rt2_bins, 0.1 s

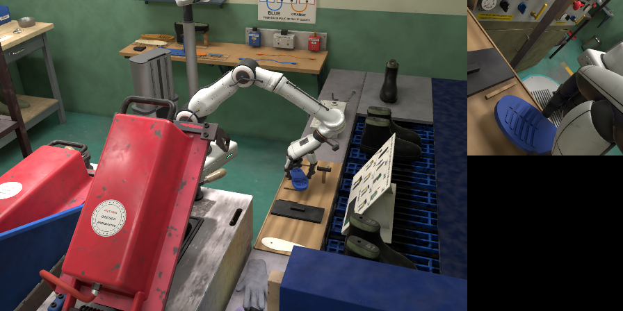R 564 118 794, -5 4 -100, -75 -66 1, 42, tips 21 21 176, 22 106 178, 9 63 93, -15 59 82, -31 59 75. Base. Camera 1408 -1386 1947, -53 67 -52, 79 61 -3

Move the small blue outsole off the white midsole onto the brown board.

0 125 134 127 128 127 120 205 128 128 128 128 128 128 128 128 128 128 128 128 128 128 128 128 128 128
